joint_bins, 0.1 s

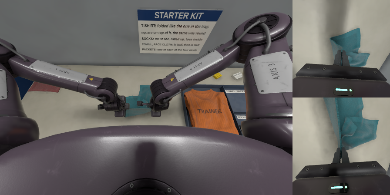R joints 98 15 -125 124 -57 -26 -77, 338 -44 126, 25 6 -97, 97 0 25, 5. L joints 96 38 -127 132 -58 -32 87, 338 136 128, 25 -4 -97, 97 1 25, 3. Torso joints 845. Base. Head 0 63. Camera 119 1 716, 45 0 -89, 0 -100 0

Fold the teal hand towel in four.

123 127 124 128 131 121 128 10 119 127 130 126 128 122 126 0 128 128 128 128 128 128
